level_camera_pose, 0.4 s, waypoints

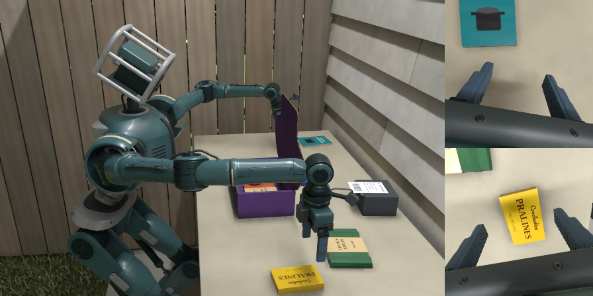R 220 636 877, 1 100 -1, 15 -1 -99, 92. L 302 664 1755, 46 89 0, -5 2 -100, 69. Base. Camera 1547, -1 39 92, 100 1 0
R555659469501600499515499401092 L576666689546589500495502400069 B500500500

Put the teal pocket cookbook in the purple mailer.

L588669704547588510522500402069
